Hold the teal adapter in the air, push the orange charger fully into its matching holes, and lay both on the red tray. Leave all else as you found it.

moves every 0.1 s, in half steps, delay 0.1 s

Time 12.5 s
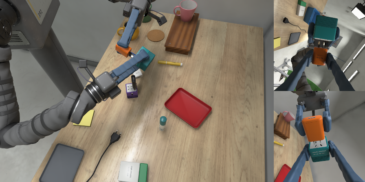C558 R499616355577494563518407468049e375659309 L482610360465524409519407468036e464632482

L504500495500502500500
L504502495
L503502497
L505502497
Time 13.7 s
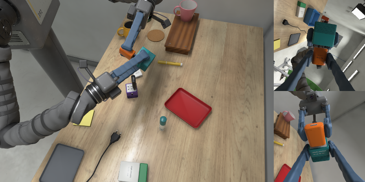C558 R500616355577494563518407468049e375659309 L485612358464524410519407468036e465630480

hold
L507502496
L510504493
L515506490
L515506490
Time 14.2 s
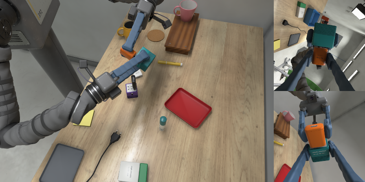C558 R500616354577494563518407468049e375659309 L486612358464524410519407468036e465630479

L518508489
L520508489
L522510488
L524510488
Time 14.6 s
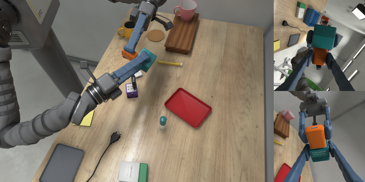C558 R500616354578494562518407468049e376659309 L487612356463524410519407468037e465629477

hold
R489496509499496498500
L508504500
L498500506
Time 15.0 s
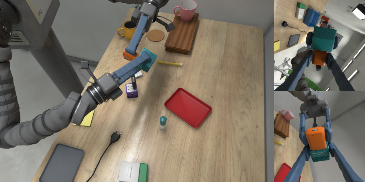C558 R501616354578494562518407468049e376659309 L488613355463523410519407468037e465628476

L492496512e495516511
R492498506 L488494513e494516513
L491494510
hold
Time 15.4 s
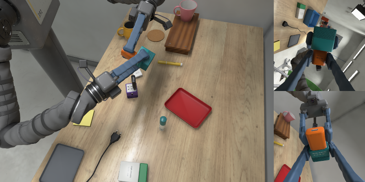C558 R499615355577493564518407469049e376659309 L486612357465524409518407468037e464630478

hold
hold
L500500500500498500519
L504502495500494500500
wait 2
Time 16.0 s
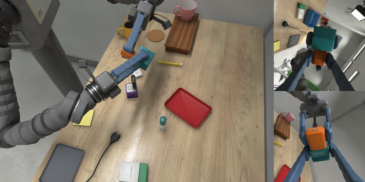C558 R499615355577493564518407469049e376659309 L486612357466524409519407468037e464631478

hold
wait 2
L503500503
L508494523501500498500
L516488546
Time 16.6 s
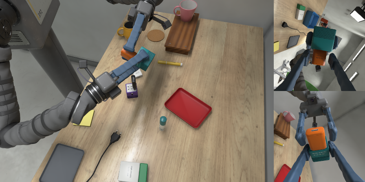C558 R499616355577493564518407469049e376659309 L486612357467524409519407469056e464631478

L521482562501498498500
R502500501499500502500 L523482565
R509506498493500504500 L516488546
R518512497485500508500 L509492528
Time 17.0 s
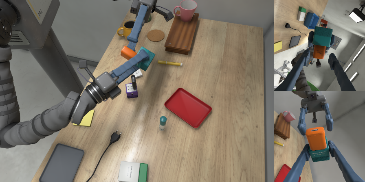C558 R499616355577494564518407469049e376659309 L490610366468525408519407469056e465630485

R531520494473498515500 L503496511
R540526493465498519500 L502498507
R545528490458498521500e555408424 L502498507
R545528490458498521500 L502498507
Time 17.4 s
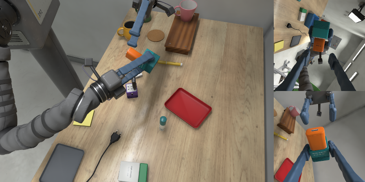C558 R504619354576508564525405482049e380650300 L491609369468525408519407469056e465630488

R547528489458498521500 L502498507
R545530488458498521500 L502498507
R546530486458498523500 L504498507
R544528486456500523500e580432482 L504498509
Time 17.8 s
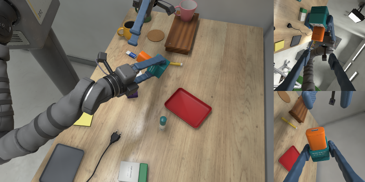C558 R512624353572533561538408506049e392634289 L491609370468525408519407469056e465630489

R544528484457500521500 L504498507
R544528486458498521500 L502498507
R546530486458498521500 L502498507
R545534488458498523500 L502498509
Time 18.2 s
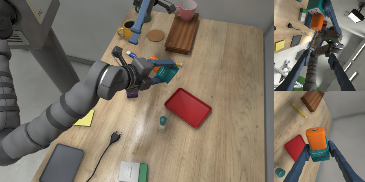C558 R520629351566557549549418529049e406624288 L492608372468525408518407469056e466629490

R545540488457498521500 L504498509
R545546488457498521500 L502498507
R545554488457498521500 L502498507
R543562488458498521500 L502498507
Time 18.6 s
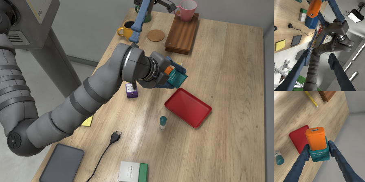C558 R528636348556576533558435549049e423621294 L492608373468525408518407469056e466629491

R544570486458498521500 L502498509
R544578486458498521500 L502498507
R544582486457498521500 L502498507
R545584488457498521500 L504498507
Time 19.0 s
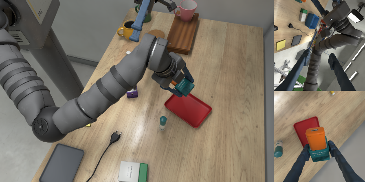C558 R536648346545588514564458564049e436620303 L493608374468525408518407469056e466629492

R545584488457498521500 L504498509
R543586488458498521500 L504498509
R539588488461498518500 L502498507
R532590491468498516500 L502498507
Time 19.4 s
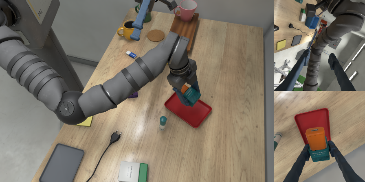C558 R544663344532594491567484572049e449621316 L493607376468525408519407469056e466629493

R520584495479498508500 L502498507
R509574498 L502498507
R500556500 L502498507
R499534502
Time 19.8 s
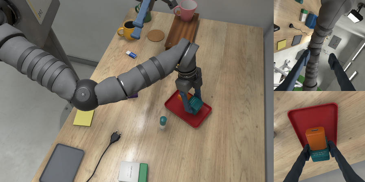C558 R548678342525594476567500574049e454624326 L493607377468525408519407469056e466629493

R499516502
hold
hold
hold
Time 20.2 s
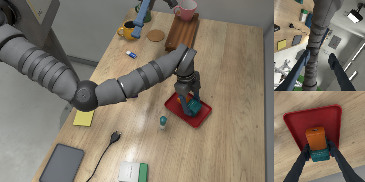C558 R548682342526594477567500574049e454626327 L494607378468525408519407469056e466628494

R500500500500500500519
hold
hold
hold
hold
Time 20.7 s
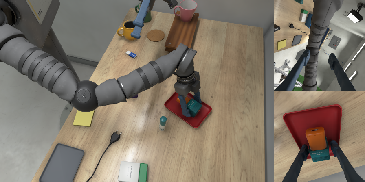C558 R548682342526594476567500574068e454626327 L494607378468525408518407469056e466628494

hold
R497468503
R494434505
R492408506
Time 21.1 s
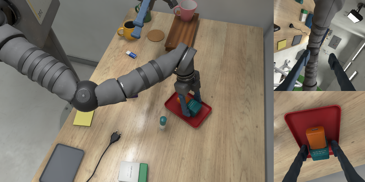C558 R548679343526594476567500574068e454625327 L494607378468525408519407469056e466629494

R491404508
R491402508
R492408506
R494436505
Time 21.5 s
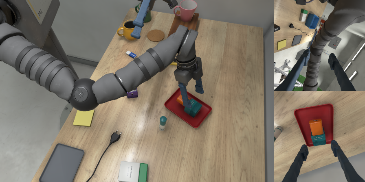C558 R546663344527594477567500574068e455620324 L494607378468524408519407469056e466629494

R498468501
hold
R500498500
hold
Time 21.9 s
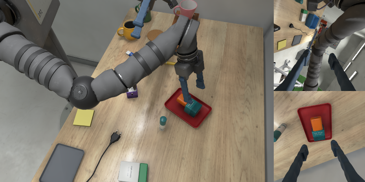C558 R546657344526594477567500574068e456616324 L494607378468525408519407469056e466629494

hold
hold
hold
hold
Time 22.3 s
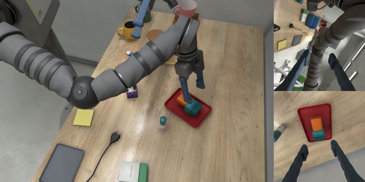C558 R546657344526594477567500574068e456616324 L494607378468525408518407469056e466629494

hold
hold
hold
hold
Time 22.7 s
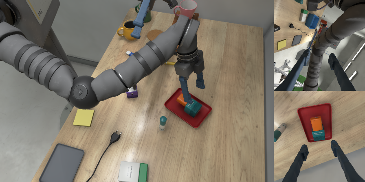C558 R546657344526594477567500574068e456616324 L494607378468525408518407469056e466628494

done
